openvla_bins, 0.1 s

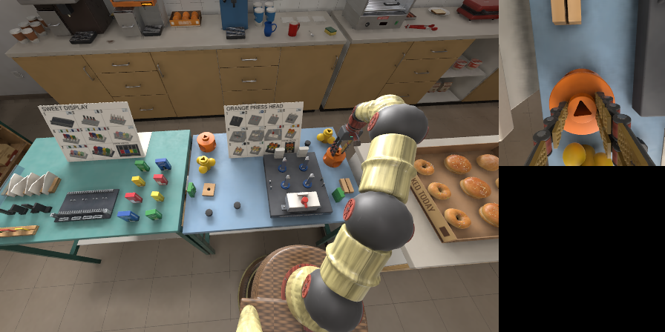R 487 -83 1048, 0 53 85, -100 7 -4, 41. Base. Camera 934, 0 -53 -85

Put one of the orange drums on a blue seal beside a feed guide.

127 124 121 128 127 127 61 128 128 128
